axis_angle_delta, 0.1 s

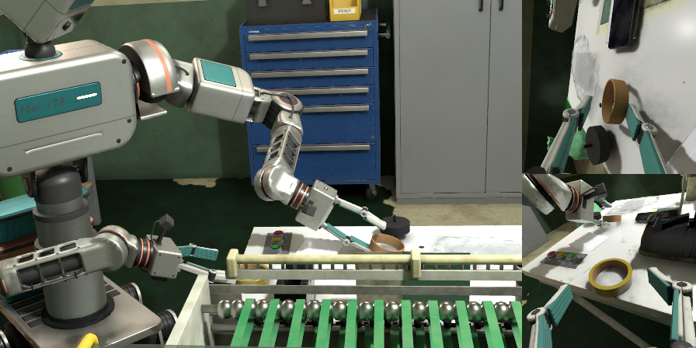R 512 175 55, 24 89 -39, 97 -26 0, 120. L 626 526 53, 64 58 -50, -37 -34 -87, 58. Camera 1857 -650 837, -77 54 -34, 60 80 -7

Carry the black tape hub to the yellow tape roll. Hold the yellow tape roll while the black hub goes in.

right position: 0.1 0.2 -0.7; rotation: 0.91 -0.41 0.12 0.7; gripper: 11.7
left position: 0.0 0.0 0.0
